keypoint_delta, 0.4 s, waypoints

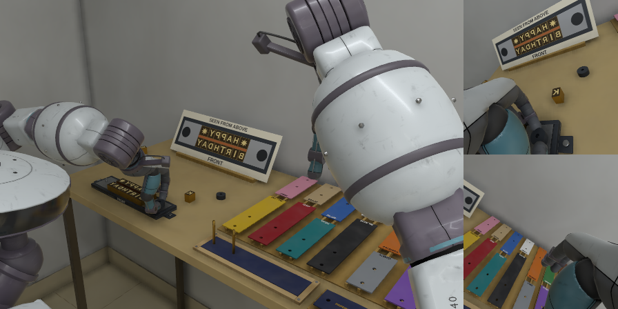R 176 275 670, 0 100 0, 64 0 77, 119, tips 21 -14 152, 30 130 154, 6 130 155. L -180 546 983, 5 100 5, -18 6 -98, 9, tips 24 -38 133, 26 -77 136, 9 -56 78. Base. Camera 562, 0 38 92, 100 -1 0

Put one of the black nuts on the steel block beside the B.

R500500500 L499501508495500502516501472t502495499i501507497m500500500 B500500500
